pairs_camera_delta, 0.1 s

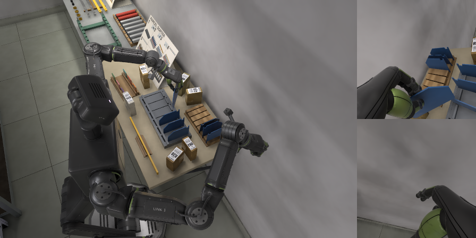R 282 128 1089, -2 59 81, 98 -16 14, 96, tips 15 -12 123, 23 106 124, 6 106 125, -10 40 66, -21 39 60. L -15 -161 1470, 10 60 79, -97 -11 21, 0, tips 15 -38 124, 24 -52 125, 6 -52 125, -10 -42 56, -22 -42 51. Base. Camera 1326, 1 -59 -81

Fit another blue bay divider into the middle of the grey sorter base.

R: position x=+0 y=+0 z=+0 thumb thumb_x=+0 thumb_y=+0 thumb_z=+0 index index_x=+0 index_y=+0 index_z=+0 middle middle_x=+0 middle_y=+0 middle_z=+0 ring ring_x=+0 ring_y=+0 ring_z=+0 little little_x=+1 little_y=+0 little_z=+0 | L: position x=-23 y=+14 z=+13 rotation rx=+0.2 ry=+10.3 rz=+12.9 thumb thumb_x=+1 thumb_y=-8 thumb_z=-3 index index_x=-1 index_y=+4 index_z=-2 middle middle_x=+0 middle_y=+3 middle_z=-3 ring ring_x=+0 ring_y=+0 ring_z=+0 little little_x=+0 little_y=+0 little_z=+1 | base forward=+0 left=+0 turn_left=+0.0
